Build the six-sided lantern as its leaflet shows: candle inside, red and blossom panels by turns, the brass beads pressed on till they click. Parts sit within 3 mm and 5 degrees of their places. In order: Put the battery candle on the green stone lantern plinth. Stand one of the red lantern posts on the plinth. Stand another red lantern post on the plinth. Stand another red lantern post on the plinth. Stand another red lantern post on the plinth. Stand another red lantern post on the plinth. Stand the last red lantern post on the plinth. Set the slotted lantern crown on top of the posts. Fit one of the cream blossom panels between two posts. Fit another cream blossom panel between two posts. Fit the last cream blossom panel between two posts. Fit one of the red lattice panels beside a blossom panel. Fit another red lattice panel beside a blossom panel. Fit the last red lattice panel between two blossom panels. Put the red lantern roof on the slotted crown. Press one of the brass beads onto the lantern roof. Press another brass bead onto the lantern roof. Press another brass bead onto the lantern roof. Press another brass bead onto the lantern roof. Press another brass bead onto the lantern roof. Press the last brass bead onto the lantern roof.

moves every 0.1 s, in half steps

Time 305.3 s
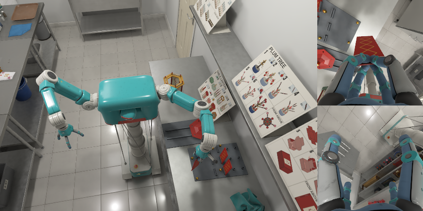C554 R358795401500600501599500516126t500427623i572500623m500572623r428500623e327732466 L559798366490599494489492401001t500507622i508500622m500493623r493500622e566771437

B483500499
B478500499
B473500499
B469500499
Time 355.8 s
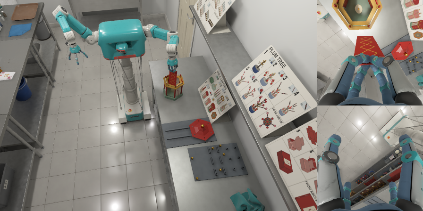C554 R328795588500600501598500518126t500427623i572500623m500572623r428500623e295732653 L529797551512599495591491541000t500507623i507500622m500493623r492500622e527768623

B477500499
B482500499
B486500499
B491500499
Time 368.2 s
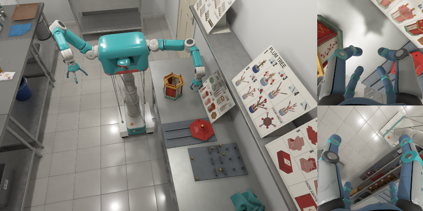C554 R338795532500600501598500518126t500427623i572500623m500572623r428500623e306732595 L581845540500600500600500506044t500529623i528500623m500471623r471500623e567784610

B570500502
B568501502
B566501501
B562501498
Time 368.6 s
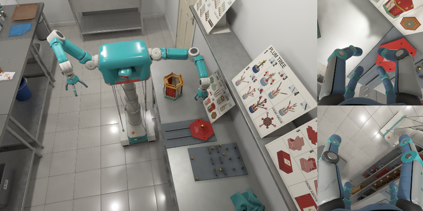C554 R344795504500600501598500519126t500427623i572500623m500572623r428500623e312732564 L587845515500600500600500507044t500529623i528500623m500471623r471500623e572784582

B559500497
B554500497
B549500497
B542500498
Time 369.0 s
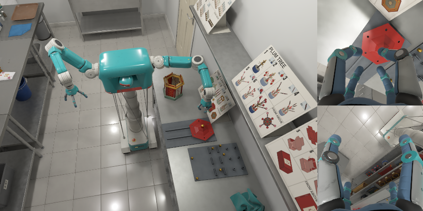C554 R349795477500600501598500519126t500427623i572500623m500572623r428500623e316732540 L592845487500600501600500507044t500529623i528500623m500471623r471500623e577784558

L499496506 B536500498
B529500498
B521500498
B514500498
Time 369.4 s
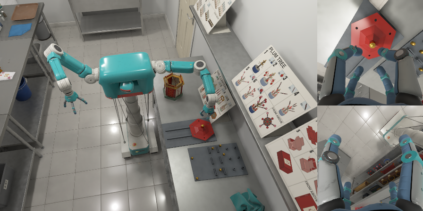C554 R351795464500600501598500518126t500427623i572500623m500572623r428500623e319732528 L594845474500600500600500507044t500529623i528500623m500471623r471500623e579784545

hold
hold
hold
hold
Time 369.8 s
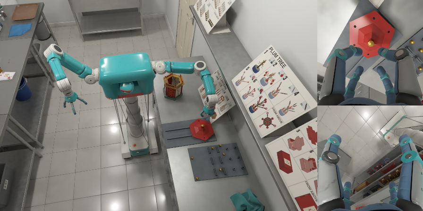C554 R351795464500600501598500518126t500427623i572500623m500572623r428500623e319732527 L594845473500600500600500506044t500529623i528500623m500471623r471500623e579784543

hold
hold
hold
L498520501 B500500500
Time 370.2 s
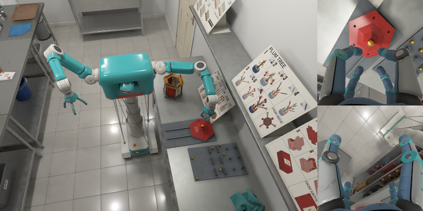C554 R351795463500600501598500518126t500427623i572500623m500572623r428500623e319732527 L594845473500600500600500506044t500529623i528500623m500471623r471500623e579784543

L496546495
L494566492
L494574492500502500500
L494574495
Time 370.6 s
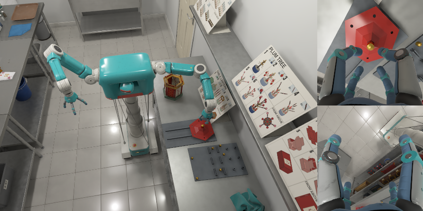C554 R351795463500600501598500518126t500427623i572500623m500572623r428500623e319732527 L593858471500600501600500506044t500529623i528500623m500471623r471500623e579790540

L495566496
L498552497
L499536498
L498518501
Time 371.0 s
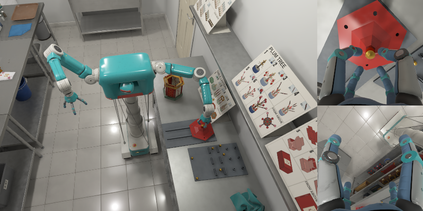C554 R351795463500600501598500518126t500427623i572500623m500572623r428500623e319732527 L593871470500600500600500505044t500529623i528500623m500471623r471500623e579795537

L500504503
hold
hold
L500514500
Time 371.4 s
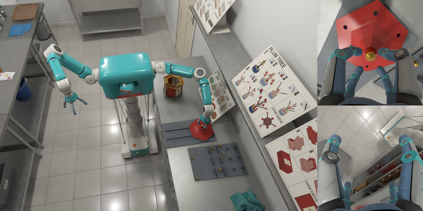C554 R351795463500600501598500518126t500427623i572500623m500572623r428500623e319732527 L593872470500600500600500505044t500529623i528500623m500471623r471500623e579796537

L500532500
L502534499
L500526500499500498500
L500514500
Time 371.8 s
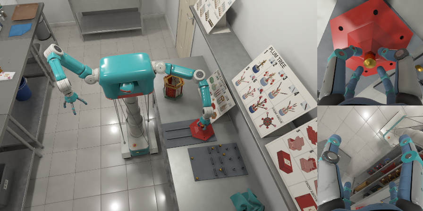C554 R351795463500600501598500518126t500427623i572500623m500572623r428500623e319732527 L593879470500600500600500505044t500529623i528500623m500471623r471500623e578799536

hold
hold
L498498501
Lt500495500i496500500m500504500r504500500
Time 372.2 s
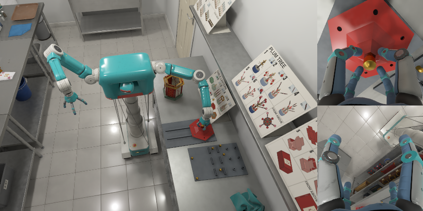C554 R351795463500600501598500518126t500427623i572500623m500572623r428500623e319732527 L593879470501600500600499505044t500529623i528500623m500471623r471500623e578800536

Lt500494500m500505500
Lt500494500i495500500r505500500
Lt500494500i495500500m500505500r505500500
Lt500494500i495500500m500505500r505500500
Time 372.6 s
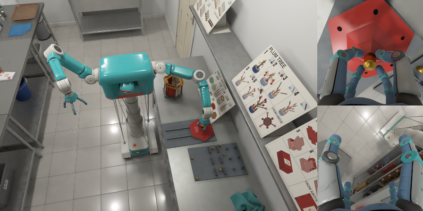C554 R351795463500600501598500518126t500427623i572500623m500572623r428500623e319732527 L593879470501600500600499505033t500522623i524500623m500476623r476500623e578800536

Lt500494500i495500500m500505500r505500500
Lt500494500i495500500m500505500r505500500
Lt500494500i495500500m500505500r505500500
Lt500494500i495500500m500505500r505500500
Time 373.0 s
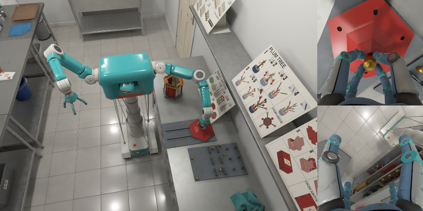C554 R351795463500600501598500518126t500427623i572500623m500572623r428500623e319732527 L593879470501600500600499505022t500516624i519500623m500481623r481500623e578800536

Lt500500499i495500500m500501500r505500500
Li495500500m500500499r501500500
Lt500487494i486500493m500516492r515500493
Lt500477487i473500482m500530482r528500482
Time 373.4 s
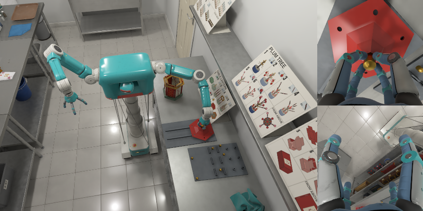C554 R351795463500600501598500518126t500427623i572500623m500572623r428500623e319732527 L593879470501600500600499505020t500515623i516500624m500481623r483500624e578800536

Lt500471480i465500470m500538471r537500470
L500492500i466500471
L500468500t500473481i466500472r535500471
L498440494t500474482i467500473r535500472
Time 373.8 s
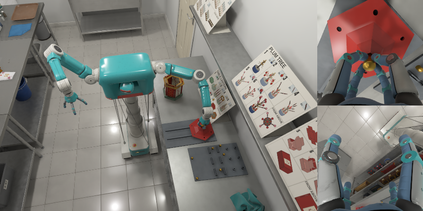C554 R351795463500600501598500518126t500427623i572500623m500572623r428500623e319732527 L593877470501600500600499505017t500512623i514500622m500482623r484500623e578799536

L490420477
L482412461
L479412450
L479412446
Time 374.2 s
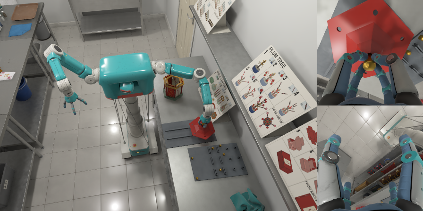C554 R351795463500600501598500518126t500427623i572500623m500572623r428500623e319732527 L590862464501600500600499506017t500512623i514500622m500482623r484500623e577793532

L479412446
L477410447
L478412449
L478414449
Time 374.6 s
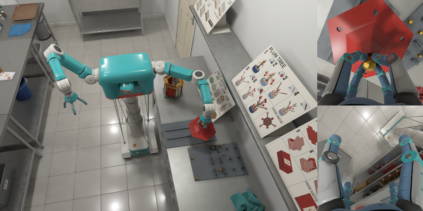C554 R351795463500600501598500518126t500427623i572500623m500572623r428500623e319732527 L585841450500600500600500506017t500512623i514500622m500482623r484500623e573789521

L481418452502502499500
L482424456
L483438465500500500500
L489456476
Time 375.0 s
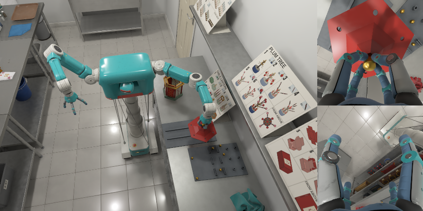C554 R351795463500600501598500518126t500427623i572500623m500572623r428500623e319732527 L581825440501600500600499505017t500512623i514500622m500482623r484500623e566783509

L494476489
hold
L500496503
hold
hold
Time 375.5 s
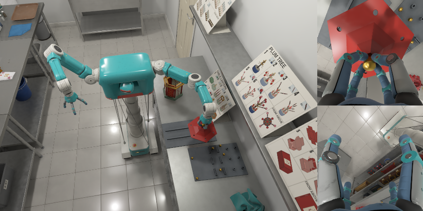C554 R351795463500600501598500518126t500427623i572500623m500572623r428500623e319732527 L581823438501600500600499505017t500512623i514500622m500482623r484500623e564782507

Li467499472r535499471 B496500500
B488500500
Li466499472r535499471 B480500499
Li467499472r535499471 B472500499
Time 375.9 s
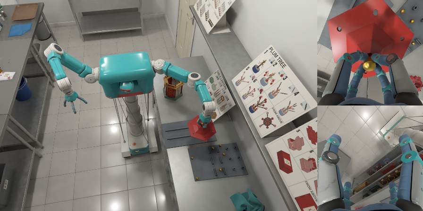C554 R350795468500600501598500518126t500427623i572500623m500572623r428500623e318732532 L580823443501600501600499505017t500512623i514500622m500482623r484500623e563782512

Li467499472m499537471r535499471 B465500499
Li467499472m499537471r535499471 B458500498
Lt500475483i466499472m499537471r535499471 B450500497
Li466499472m499537471r535499471 B444500497
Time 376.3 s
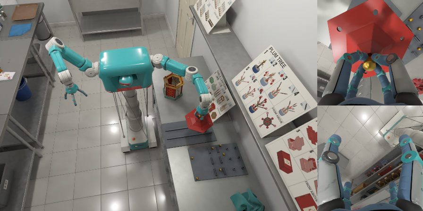C554 R347795486500600501598500518126t500427623i572500623m500572623r428500623e314732550 L576823460501600501600499505017t500512623i514500622m500482623r484500623e560782530

Li466498472m499537471r535498471 B440500497
Li466498472m499537471r535498471 B436500497
Li466498472m499537471r535498471 B433500497
Li466498472m499537471r535498471 B432500497
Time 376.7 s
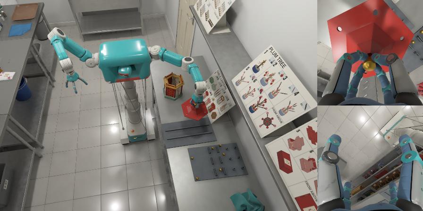C554 R341795514500600501598500517126t500427623i572500623m500572623r428500623e309732579 L571823488501600500600499504017t500512623i514500622m500482623r484500623e555782557

Li466498472m499537471r535498471 B432500497
Li466498472m499537471r535498471 B431500497
Li466498472m499537471r535498471 B432500497
Li466498472m499537471r535498471 B435500497
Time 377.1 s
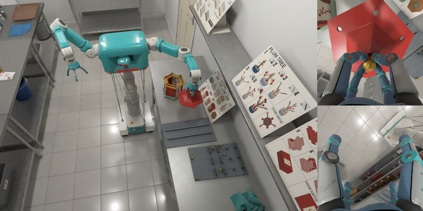C554 R336795545500600501599500517126t500427623i572500623m500572623r428500623e304732609 L565823517501600500600499504017t500512623i514500622m500482623r484500623e549782586

Li466498472m499537471r535498471 B437500497
Li466498472m499537471r535498471 B442500497
Li466498472m499537471r535498471 B449500497
Li466498472m499537471r535498471 B454500497
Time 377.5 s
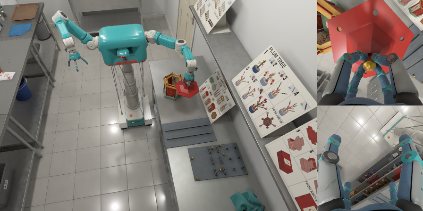C554 R331795571500600501599500516126t500427623i572500623m500572623r428500623e300732634 L560823542501600500600499504017t500512623i514500622m500482623r484500623e545782611

Li466498472m499537471r535498471 B461500497
Li466498472m499537472r535498471 B468500497
Li466498472m499537472r535498471 B476500497
Li466498472m499537472r535498471 B485500497
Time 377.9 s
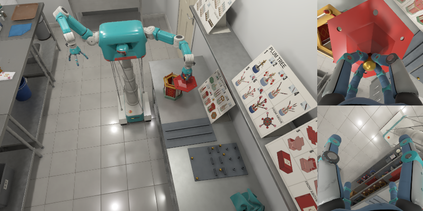C554 R329795586500600500599500516126t500427623i572500623m500572623r428500623e297732649 L558823556501600500600499503017t500512623i514500622m500482623r484500623e542782625

Li466498472m499537472r535498471 B493500498
Lt500475484i466498472m499537472r535498471
Li466498472m499537472r535498471
Li466497472m499537472r535498471
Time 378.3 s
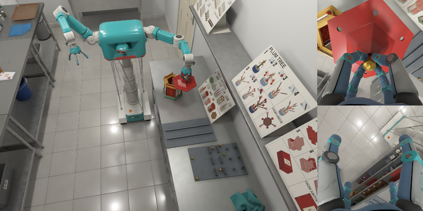C554 R328795587500600501599500516126t500427623i572500623m500572623r428500623e297732651 L557823557501600500600499503017t500512623i514500622m500482623r484500623e542782626

Li466497471m499537471r535497470
Li466497471m499537471r535497470
Li466497471m499537471r535497470
Li466497471m499537471r535497470
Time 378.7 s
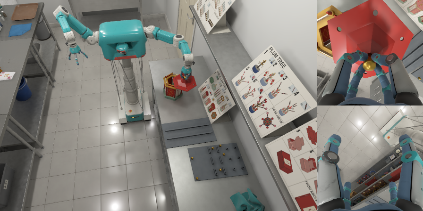C554 R328795587500600501599500516126t500427623i572500623m500572623r428500623e297732651 L557823557501600500600499503017t500512623i514500622m500482623r485500623e542782626

Li466497471m499537471r535497470
Li466497471m499537471r535497470
L500496503i466497471m499537471r535497470
L502510503i466497472m499538471r535497471
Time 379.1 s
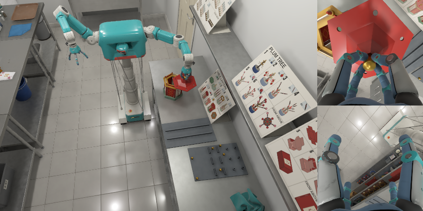C554 R328795587500600501599500516126t500427623i572500623m500572623r428500623e297732651 L557823557501600500600499503017t500512623i514500622m500482623r485500623e542782626

L504528505500498500500i466497472m499538471r535497471
L502522506t500476483i466497471m499537471r535497470
L501506504i466497471m499537471r535497470
Li466497471m499537471r535497470
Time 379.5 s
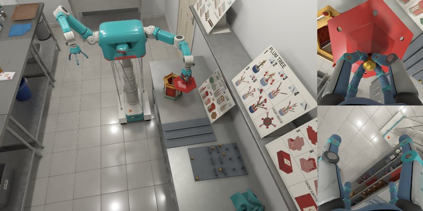C554 R328795587500600501599500516126t500427623i572500623m500572623r428500623e297732651 L558828557501600501600499504017t500512623i514500622m500482623r485500623e543784627

Li466497472m499537472r535497471
Lt500476484i466497472m499537472r535497470
L483496518i466497472m499537472r535497470
L462496539i466497472m499537472r535497470
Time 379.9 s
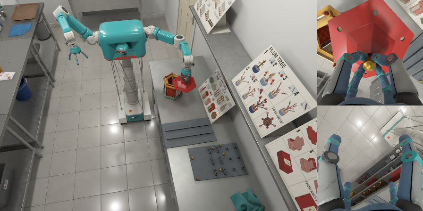C554 R328795587500600501599500516126t500427623i572500623m500572623r428500623e297732651 L556828558501600500600499504017t500512623i514500622m500482623r485500622e544784629

L445496557497498500500i466497472m499537472r535497470
L434496568i466497472m499537472r535497470
L432498569i466497472m499537472r535497470
L433500564i466497471m499537471r535497470
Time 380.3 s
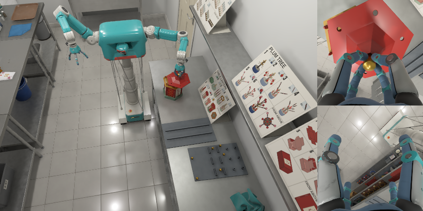C554 R328795587500600501599500516126t500427623i572500623m500572623r428500623e297732651 L543828572501600499600499504017t500512623i514500622m500482623r485500622e552783643

L450510546500498503500i466497471m499537471r535497470
L472522529i466497472m499537472r535497470
L488518514i466497472m499537472r535497470
L495504504i466497472m499537472r536497470
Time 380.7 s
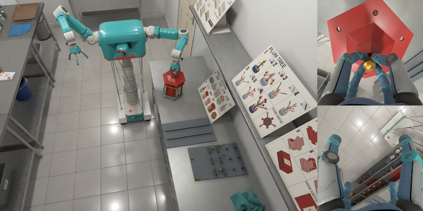C554 R328795587500600501599500516126t500427623i572500623m500572623r428500623e297732651 L535832579500600499600500505017t500512623i514500622m500482623r485500622e555783649

Li466497472m499537472r536497470
Li466497472m499537472r536497470
L501496502i466497472m499537472r536497470
L501500502i466497472m499537472r536497470
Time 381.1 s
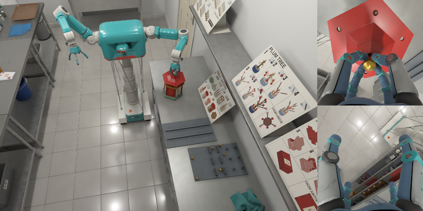C554 R328795587500600501599500516126t500427623i572500623m500572623r428500623e297732651 L535832579500600499600500505017t500512623i514500622m500482623r485500622e554783649

L501504502i466497472m499537472r536497470
L500506503t499477485i466497472m499537472r536497470
L500506503i466497472m499537472r536497470
L501506502i466497472m499537472r536497470
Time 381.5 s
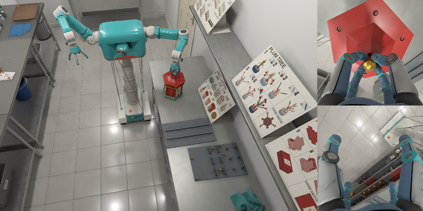C554 R328795587500600501599500516126t500427623i572500623m500572623r428500623e297732651 L535834579500600499600500505017t500512623i514500622m500482623r485500622e555784649

L500506500i466497472m499538471r536497470
L498506501i466497472m499538471r536497470
L498506501i466497471m498537471r536497469
L500506503i466496472m498537472r536497470
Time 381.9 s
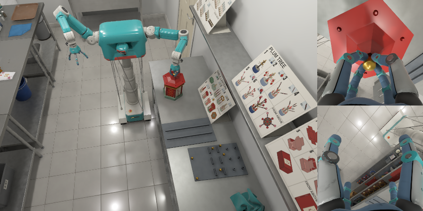C554 R328795587500600501599500516126t500427623i572500623m500572623r428500623e297732651 L535836579500600499600500505017t500512623i514500622m500482623r485500622e555785649

L500508503i466496472m498537472r536497470
L498504501i466496471m498537471r536497469
L498502501i466496471m498537471r536497469
Li466496471m498537471r536497469
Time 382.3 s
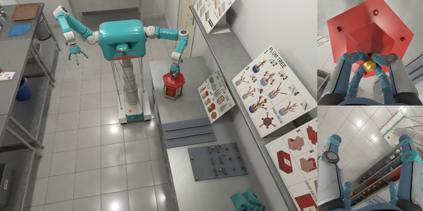C554 R328795587500600501599500516126t500427623i572500623m500572623r428500623e297732651 L535838579500600499600500505017t500512623i514500622m500482623r485500622e555785649

Li466496471m498537472r536497469
L501496502i466496472m498537472r536496469
Li466496472m498537472r536496469
Li466496471m498537471r536496469
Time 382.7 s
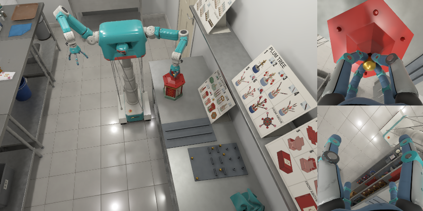C554 R328795587500600501599500516126t500427623i572500623m500572623r428500623e297732651 L535838579500600499600500505017t500512623i514500622m500482623r485500622e555785649

Li466496471m498537471r536496469
Li466496471m498537471r536496469
Li466496471m498537471r536496469
L498498501t500488493i480498488m499521488r521498487
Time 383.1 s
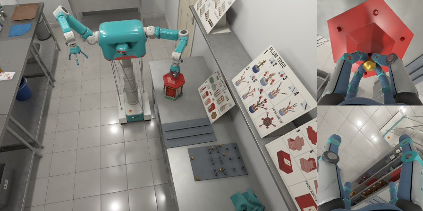C554 R328795587500600501599500516126t500427623i572500623m500572623r428500623e297732651 L535838579500600499600500505017t500512623i514500622m500482623r485500622e555785649

Lt500501500i499500500m500501500r501500500
L498496501t500502500i501500500m500499500r499500500
L501496502500498500500t500502500i502500500m500498500r498500500
L501480502t500503499i503500499m500497499r497500499
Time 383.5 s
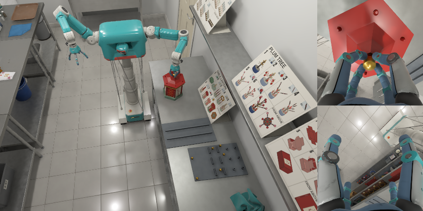C554 R328795587500600501599500516126t500427623i572500623m500572623r428500623e297732651 L535838579500600499600500506022t500515624i517500623m500480623r482500623e555785649

L500450500t500509499i508500499m500493499r493500499
L504434482t500511500i510500500m500490500r490500500
L512440453502500499500m500493500r493500500
L514454436i505500501m500498501
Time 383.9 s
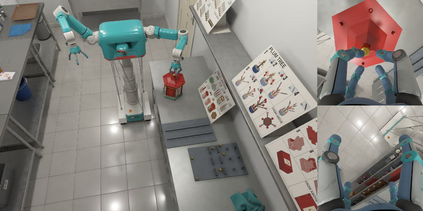C554 R328795587500600501599500516126t500427623i572500623m500572623r428500623e297732651 L536828576500600499600500506037t500524623i524500622m500474623r475500623e552782644

L513468442502498499500m500501500r499500500
L509480466
L503490488
hold
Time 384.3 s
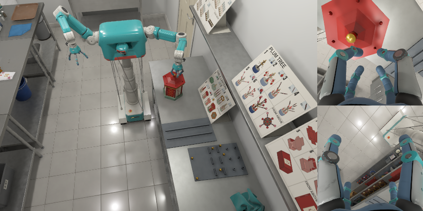C554 R328795587500600501599500516126t500427623i572500623m500572623r428500623e297732651 L539822565501600500600499507040t500527623i527500623m500473623r473500623e548782635

hold
hold
hold
hold
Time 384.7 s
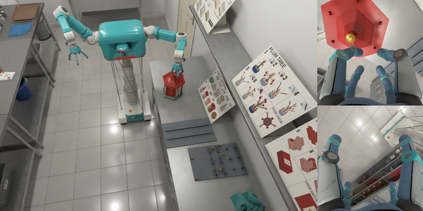C554 R328795587500600501599500516126t500427623i572500623m500572623r428500623e297732651 L539822565501600500600499507040t500527623i527500623m500473623r473500623e548782635

B504500500
B510500500
B516500500
B522500500
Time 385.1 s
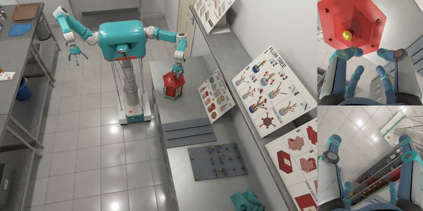C554 R329795583500600500599500516126t500427623i572500623m500572623r428500623e298732647 L539822562501600500600499507040t500527623i527500623m500473623r473500623e549782631

B529500500
B536500500
B542500500
B547500500
